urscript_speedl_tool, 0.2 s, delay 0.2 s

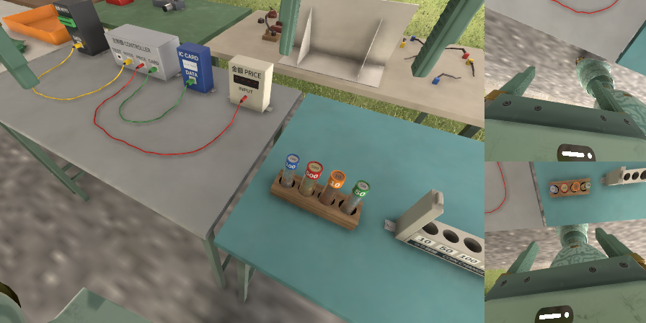R 102 91 214, 0 100 0, 94 0 -35, 110. L -348 159 303, 0 100 0, 94 0 -35, 110. Base. Head 21 50. Camera 482, 0 76 65, 100 0 0

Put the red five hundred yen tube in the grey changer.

speedl(in_tool([0.000, 0.000, 0.000, 0.00, 0.00, 0.00]), a=5) # right
rq_move(0) # right
speedl(in_tool([0.000, 0.000, 0.000, 0.00, 0.00, 0.00]), a=5) # left
rq_move(0) # left
set_base([0.000, 0.000, 0.00])
set_head([0.00, 0.00])
